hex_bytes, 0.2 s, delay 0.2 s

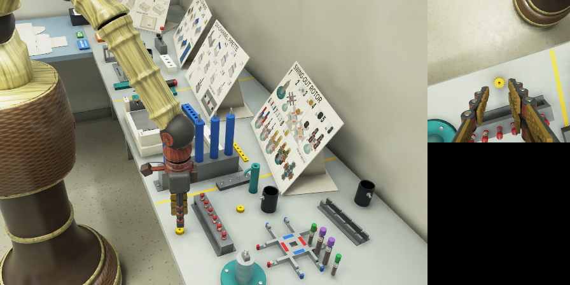R -72 814 782, 0 100 0, -12 0 99, 36. Base. Camera 886, 2 59 81, 100 -3 0

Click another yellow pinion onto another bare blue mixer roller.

80180483B800800800BAC800800800
